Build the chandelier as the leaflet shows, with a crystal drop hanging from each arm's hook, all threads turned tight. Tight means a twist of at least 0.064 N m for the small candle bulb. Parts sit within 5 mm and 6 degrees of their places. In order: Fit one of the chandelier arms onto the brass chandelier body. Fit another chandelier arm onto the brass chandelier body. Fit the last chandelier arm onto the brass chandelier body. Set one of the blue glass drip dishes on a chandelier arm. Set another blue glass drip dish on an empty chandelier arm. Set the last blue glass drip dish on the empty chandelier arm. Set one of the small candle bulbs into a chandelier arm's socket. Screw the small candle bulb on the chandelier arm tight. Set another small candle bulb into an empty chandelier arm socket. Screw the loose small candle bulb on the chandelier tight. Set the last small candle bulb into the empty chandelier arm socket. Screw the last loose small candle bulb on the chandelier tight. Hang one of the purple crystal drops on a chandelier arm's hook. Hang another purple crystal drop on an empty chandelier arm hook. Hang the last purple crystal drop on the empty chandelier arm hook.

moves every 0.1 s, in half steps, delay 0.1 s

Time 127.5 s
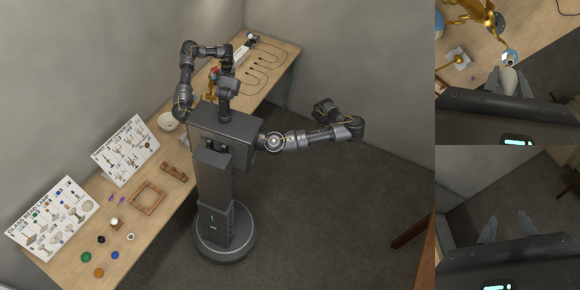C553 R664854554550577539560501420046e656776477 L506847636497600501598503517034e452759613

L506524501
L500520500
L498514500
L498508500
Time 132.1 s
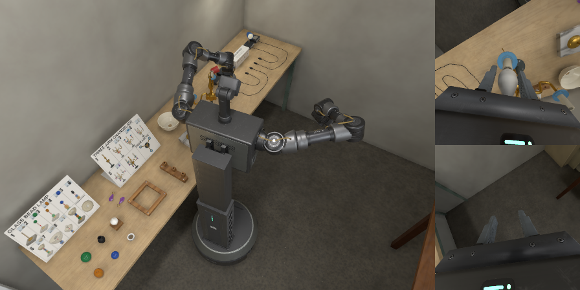C553 R664854554550577539560502420046e656776477 L507859635498600502405499470045e457760613

L500500500502412498500
L500500500502388498500
L500500500503384496500
L500500500503382496500
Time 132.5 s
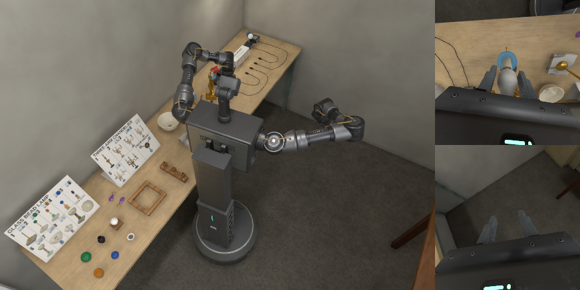C553 R664854554550577539560501420046e656776477 L507859635498600502438500421045e455764615

L498500500502382498500
L498500500502382498500
L500500500502382498500e493516505
L500500500503384496500e498504502
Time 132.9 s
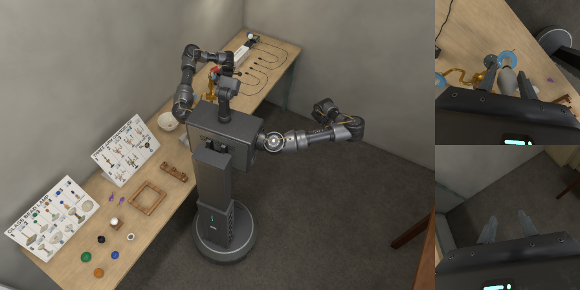C553 R664854554550577539560501420046e656776477 L507859635498600502505502400045e454768616

L500500500503384496500e500498500
L498500500502384498500
L500500498502382498500e500500500
L500500500502382498500
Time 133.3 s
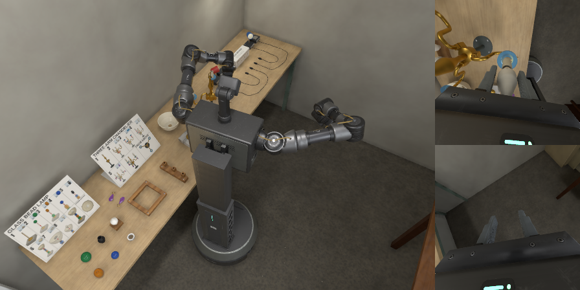C553 R664854554550577539560501420046e656776477 L507859635498600502576503435045e454769617

L502498500503384496500e500494498
L500500500503384496500e496498499
L500498500503384496500e500498500
L498500498500382498500e500500500
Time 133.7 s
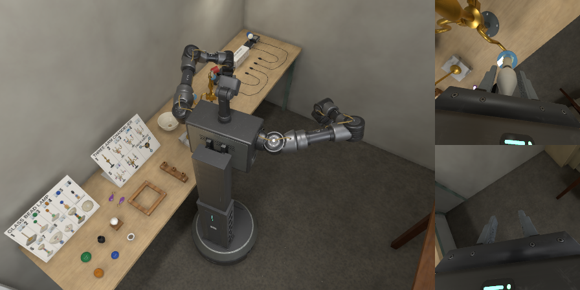C553 R664854554550577539560501420046e656776477 L507859635498600503599501511045e454769616

L498500500500382498500
L500500500502382498500e502496498
L500500500502384498500
L500498500503384496500e502494498
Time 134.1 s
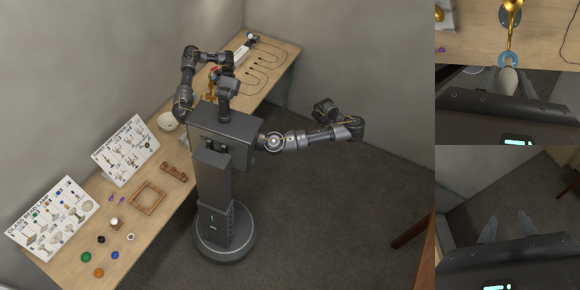C553 R664854554550577539560501420046e656776477 L507859635498600502552499586045e454769617

L498500500503382496500e498498500
L500498500503382496500
L498502498500390498500e500500500
L500502500500428498500
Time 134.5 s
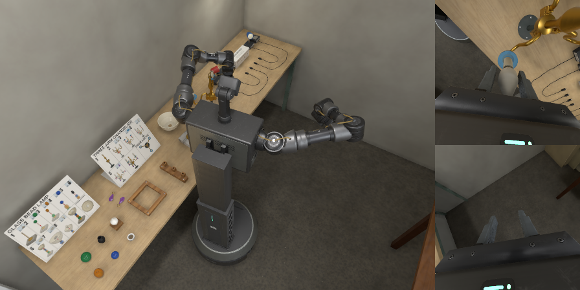C553 R664854554550577539560501420046e656776477 L507859635498600503483497598045e453769617

L500500500500470500500
hold
L500498500500500500497
L500498500
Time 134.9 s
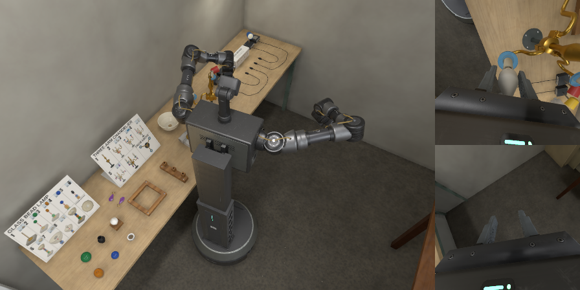C553 R664854554550577539560501420046e656776477 L507859635498600502452497588045e454769617

L500500500500502500497
hold
L498500500500500500497
hold
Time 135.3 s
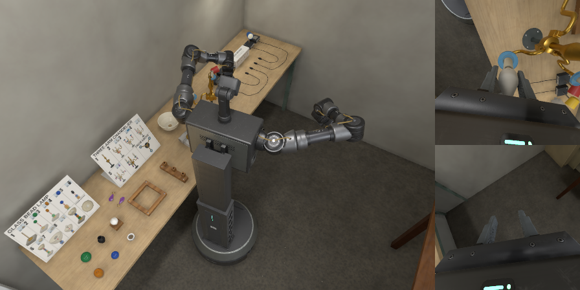C553 R664854554550577539560501420046e656776477 L507859635498600502453497588040e454769616

L500500500500500500497
L500500500
L500500498500500500497
hold
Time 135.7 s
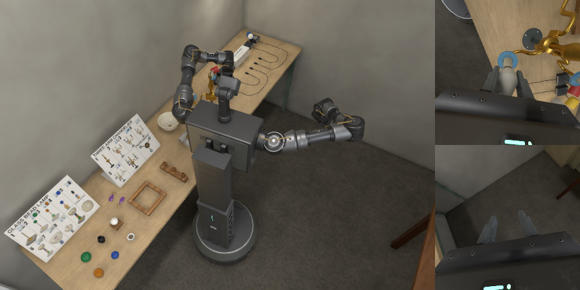C553 R664854554550577539560501420046e656776477 L507859635498600502453497588034e454769617

hold
hold
L500500500500546500500e505488497
L500500500498590502500
L500500500497614504500
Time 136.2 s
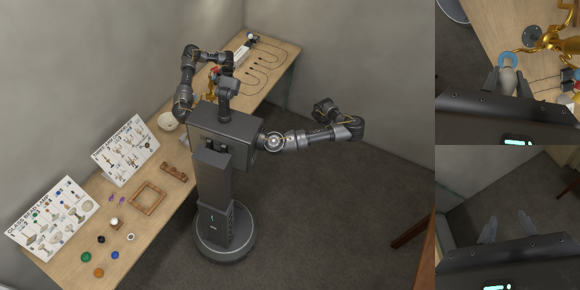C553 R664854554550577539560501420046e656776477 L507859635498600502471497596034e454768616

L500500500498616502500e509476491
L500500500498618502500
L500500498498616502500e505490497
L500500498498618502500
